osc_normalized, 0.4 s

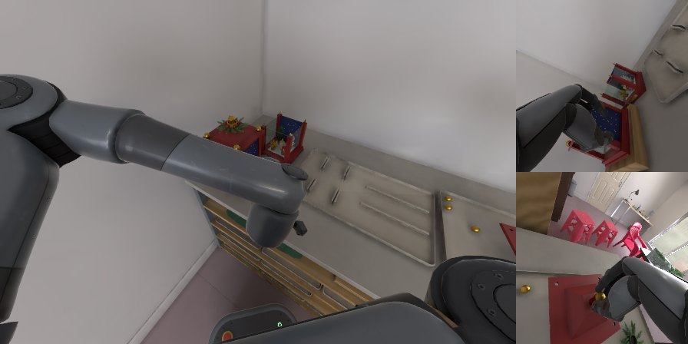R 124 -760 124, 1 1 -100, -99 -17 -1, 14, tips 17 29 123, 25 59 125, 6 60 124, -13 42 58. L 456 -86 146, 61 21 -76, -74 48 -46, 17, tips 17 -23 124, 25 -69 125, 6 -44 75, -13 -40 67. Base. Camera 129 -15 517, 68 -13 -72, -18 -98 0

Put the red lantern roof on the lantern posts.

[0.363, 0.293, 0.143, -0.006, 0.000, 0.462, 0.99, 0.000, 0.030, -0.016, 0.000, -0.017, -0.009, 0.000, -0.017, -0.005, -0.001, 0.006, -0.005, 0.000, 0.000, 0.000, 0.000, 0.000, 0.000, 0.65, 0.000, 0.000, 0.000, 0.000, 0.000, 0.000, 0.000, 0.000, 0.000, 0.000, 0.000, 0.000, 0.000, 0.000, 0.000]
